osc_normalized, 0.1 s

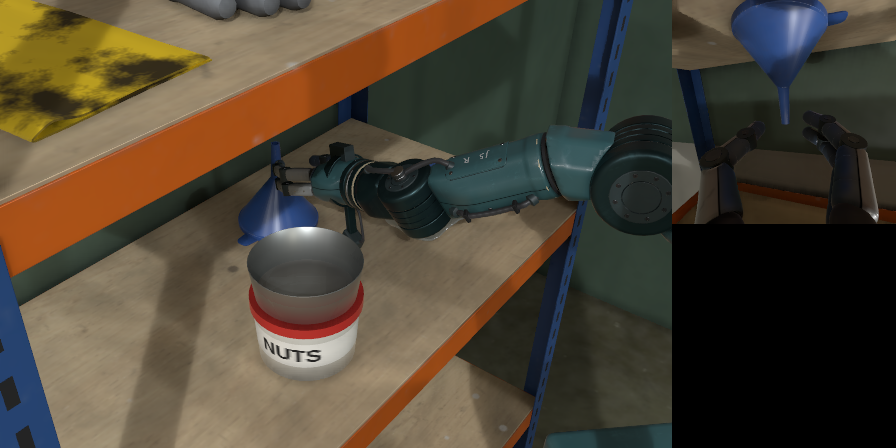R 545 393 115, 82 50 -28, -51 86 2, 38, tips 0 -27 122, 10 25 123, -10 25 123. Camera -325 445 620, 82 -9 -56, -11 -99 1

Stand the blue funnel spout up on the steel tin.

[0.003, 0.003, -0.001, 0.000, 0.000, 0.000, 0.29, 0.000, 0.000, 0.000, 0.000, 0.000, 0.000, 0.000, 0.000, 0.000]
